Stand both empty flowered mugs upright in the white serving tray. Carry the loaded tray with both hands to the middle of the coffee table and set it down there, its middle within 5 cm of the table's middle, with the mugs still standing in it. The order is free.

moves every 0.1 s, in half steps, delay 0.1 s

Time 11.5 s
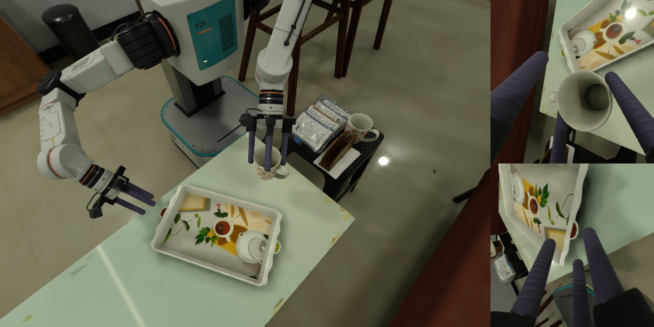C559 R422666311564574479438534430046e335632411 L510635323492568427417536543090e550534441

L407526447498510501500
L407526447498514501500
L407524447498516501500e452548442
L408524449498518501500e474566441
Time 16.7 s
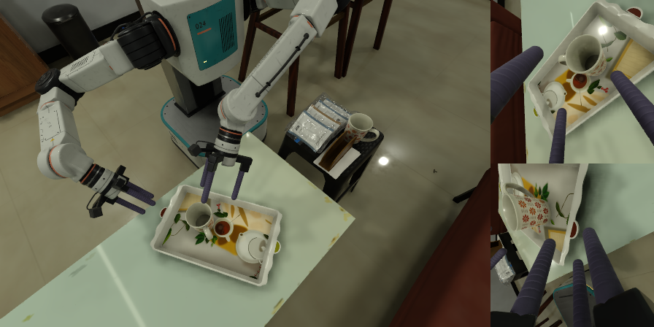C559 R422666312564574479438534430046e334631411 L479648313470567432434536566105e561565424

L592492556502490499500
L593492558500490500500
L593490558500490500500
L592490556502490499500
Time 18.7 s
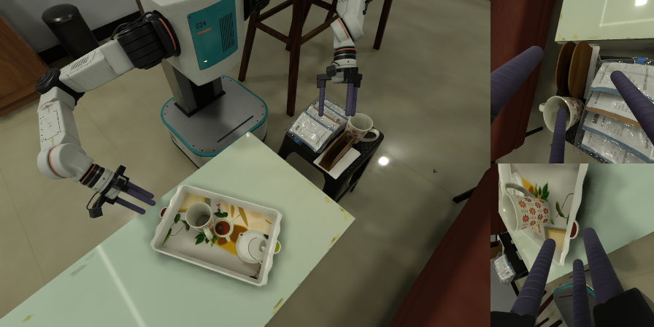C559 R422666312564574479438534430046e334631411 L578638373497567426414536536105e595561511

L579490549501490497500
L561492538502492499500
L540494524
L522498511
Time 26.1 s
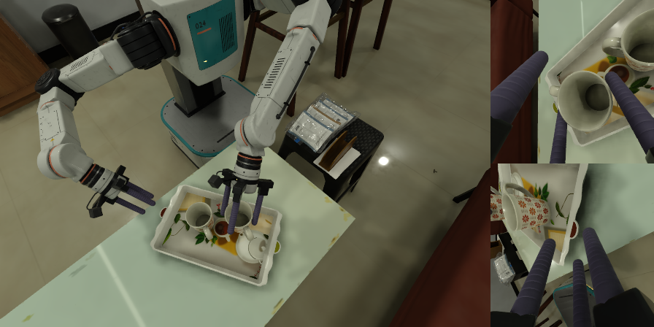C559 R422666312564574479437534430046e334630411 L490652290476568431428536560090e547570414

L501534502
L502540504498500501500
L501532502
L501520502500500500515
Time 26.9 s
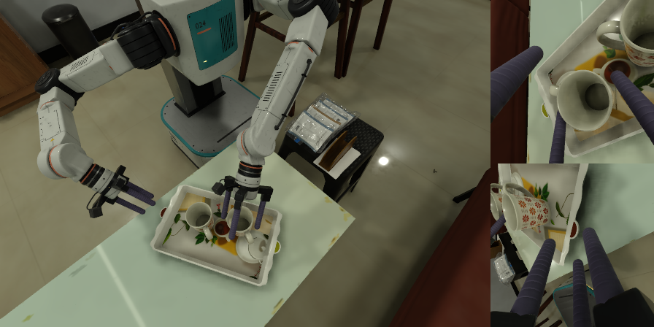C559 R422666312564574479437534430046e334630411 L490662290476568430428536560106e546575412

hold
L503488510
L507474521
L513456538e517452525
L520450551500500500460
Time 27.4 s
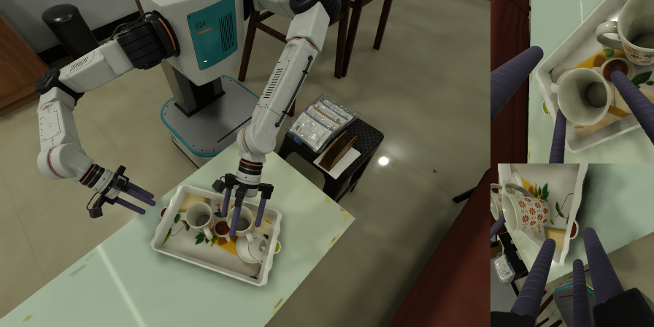C559 R422666312564574479438534430046e334630411 L491659292476568430428536560106e548572414

L538474559504500498460
L554508564505500497460
L563534564507498496460
L564548559508498498477
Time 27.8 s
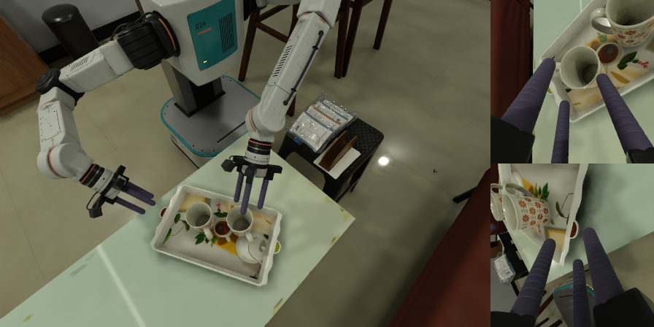C559 R422666312564574479438534430046e334631411 L500655306477569432428536560058e558562424

L561550552508498498500
L553546547507498496500
L539534536505500497500
L526520525504500498500
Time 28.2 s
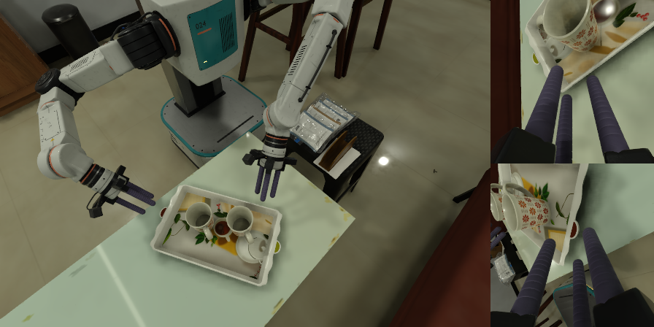C559 R422666312564574479438534430046e334631411 L513666316480573435428534561040e567564429

L512508514
L505500504
hold
hold
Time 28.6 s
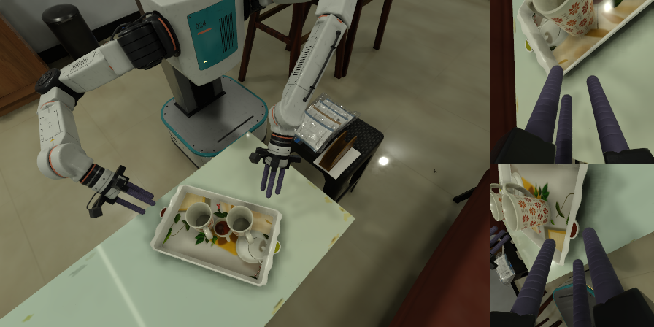C559 R422666312564574479437534430046e334631411 L516668318480574436429534561040e568564430

R508506498 L497506495
R514518493 L496516484
R523530488500498500500 L493528474500502500500
R531536486 L490534472
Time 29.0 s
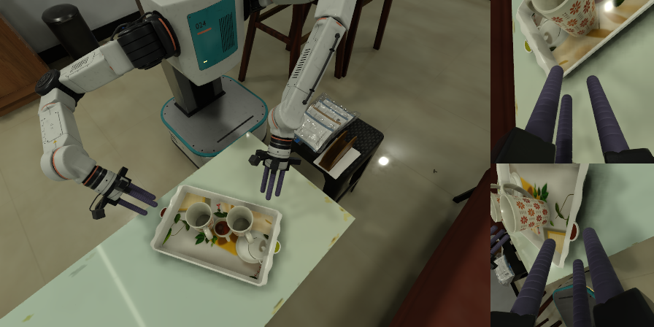C559 R424669310564574479438534429046e335632407 L515671316480574436429534561040e565567426

R532538488 L492532471
R529532492 L491528473500500500500
R524524494 L492522480e476520476
R518518495 L494516485
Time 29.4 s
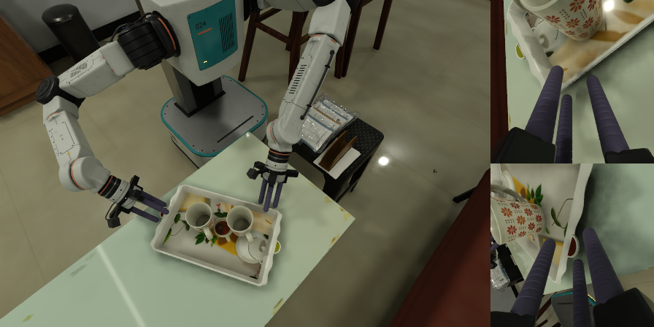C559 R430677308564574480438534429046e336633403 L513677310479575437429533562040e562572422

R509508500 L498506492
R503500501
L499498503
R498498501498500501460 L499498503500500500460
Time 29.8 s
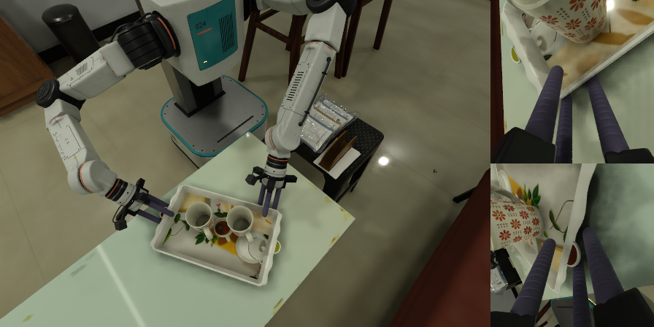C559 R433679307564574480438534429046e336634401 L512680307480574437429533562040e560574420

R498498501500500500460
R501498502500500500460
R501498502500500500460
R499496503500500500490
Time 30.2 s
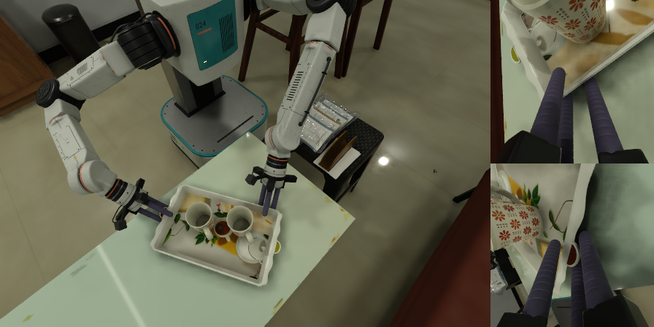C559 R433680307564574479438534429028e336634401 L512680308479575437429533562016e559574420

R499496503501500502490
R498496501499500503490
hold
hold
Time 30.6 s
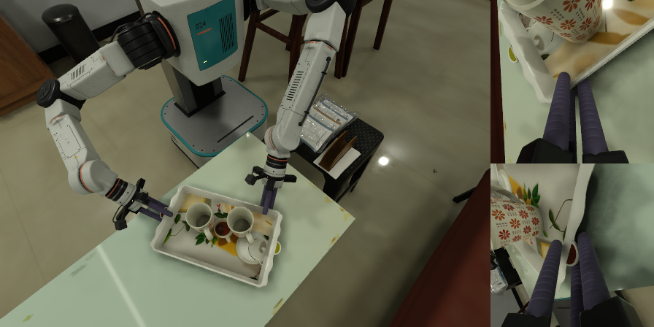C559 R433679307564574479438534429028e336634401 L512680308480575437429533563015e559574419

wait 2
R499490503 L502492499
R498484501 L502484499
R496474497 L500472496
R492466493500498500500 L495460491494498501500
R482460482 L486454487494496501500
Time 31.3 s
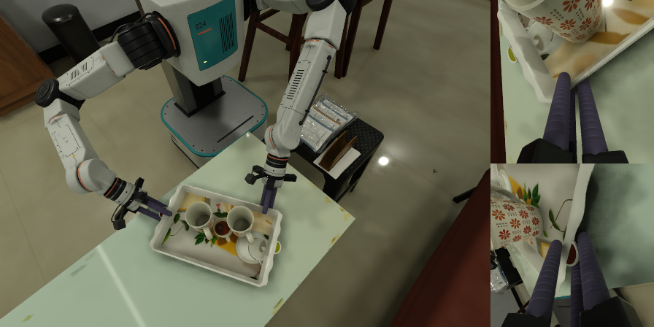C559 R432677306564574479438533429028e336633401 L512678308479576438429532563014e559572420

R474460471501496502500 L476454481492494502500
R465464459501494502500 L468458474492492502500
R459472451501494502500 L461464468490492503500
R452482442499492503500 L455474465490492503500
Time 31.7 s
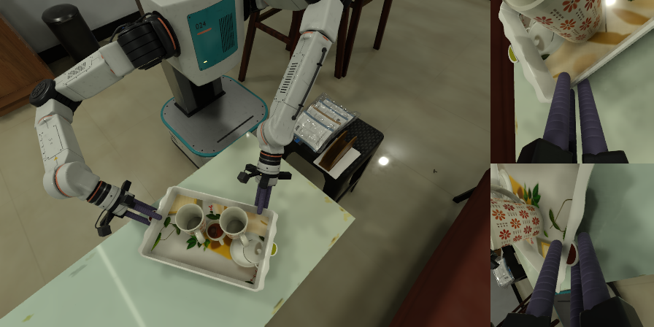C559 R426668299565574483442534426028e336629394 L505670303482574435426534558014e553568418

R447490437499492503500 L448482461488490504500
R443496433500492504500 L443488460488490504500
R442498431500492504500 L443490460488490504500
R444502432500492504500 L443492460487490505500e474558471
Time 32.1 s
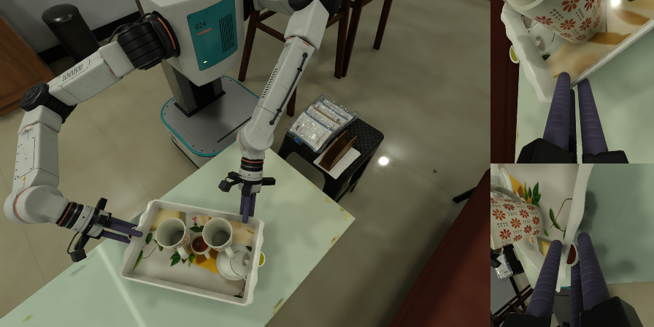C559 R414667284567573489449534421028e338624382 L493668295488572431422536551015e542572411

R447506433500494504500 L446496461487490505500e487578475
R450512438500496504500 L448502461487490505500e484584477
R453518443500496504500 L452508464487492505500e477586478
R461522451501496506500 L458512470487494505500e478580484
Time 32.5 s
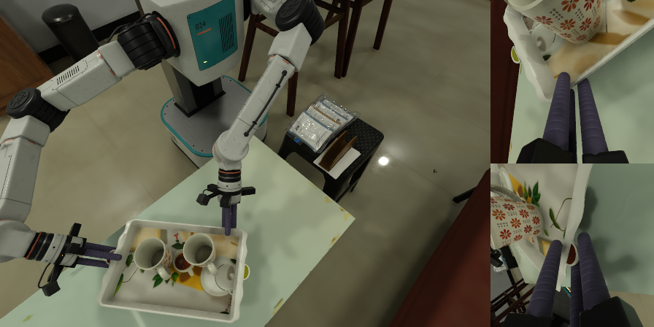C559 R402669270568573494456534417028e343617369 L480670287494569428418537543015e535588406

R467524458501498506500 L467516475487494505500
R476524472501500506500 L476516481488496504500
R482524482 L486518489490498503500e508604503
R491522491499502507500 L494516497490498503500e514598506
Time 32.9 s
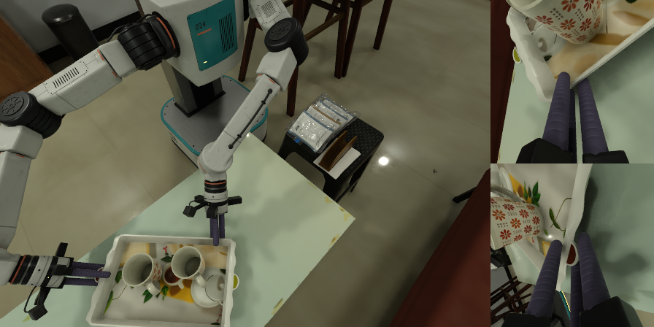C559 R397674262569573497460535415028e347613361 L474675283496567426416538539015e530597404

R496520497 L501516497e508562507
R498514501 L504508498e504532503
R496508502 L502502499e505520504
hold
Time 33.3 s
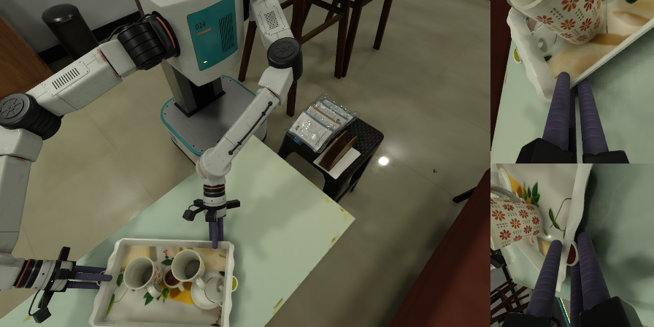C559 R396679261568573497459534415028e348612360 L473680282496567426416538538015e532610405

hold
R498504501500502504518 L502498499492500502518
hold
hold
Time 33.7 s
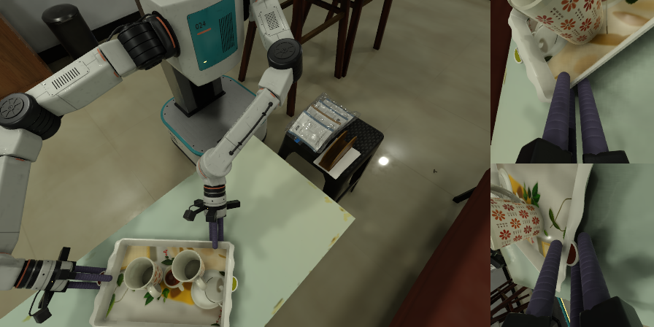C559 R396679261568574497459534415032e348612359 L473680282496566425416538538015e532610405

hold
hold
R500496504500500500500
R499494503 L498496505498500501500
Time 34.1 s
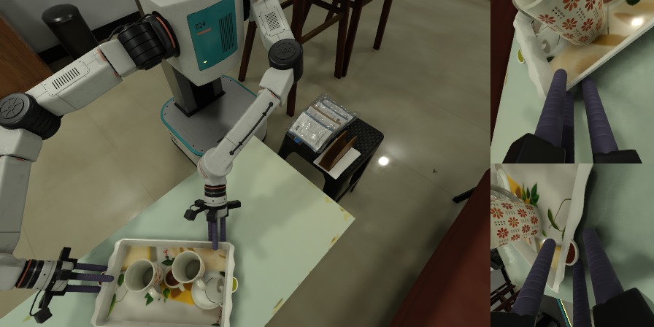C559 R396680260567575496458533416046e348612359 L473680282496565424415538537033e532611406

R492486502 L498488513
R482474505 L500478522
R467458506 L502464539
R456444507500500500514 L502450551500500500519
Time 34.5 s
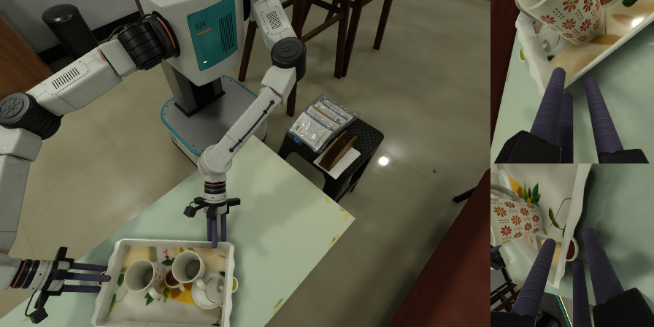C559 R392676261567574496458533416046e347612361 L473677285496564424415538537033e538607407

R455428512 L496436554
R459420517500500500529 L490426550500500500540
R467422519 L486424543
R474430520500498500514 L484430533502500499529
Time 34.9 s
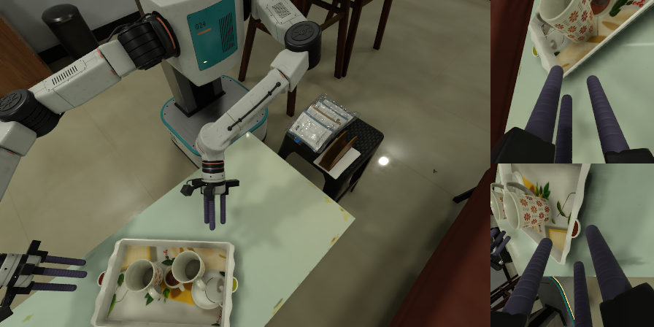C559 R384663263567574496458533416068e345612364 L472665295496564423415538537052e545598409

R483446515 L487448523
R489464510 L492466515
R495480507 L497484508
hold
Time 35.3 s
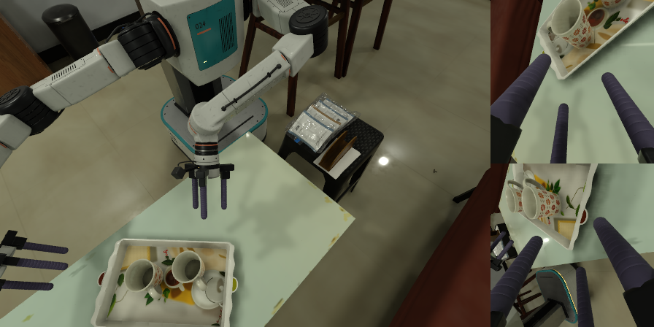C559 R379651266567574496458533415082e343611366 L470653301496565424415538537081e547589410

L498496501
hold
hold
hold
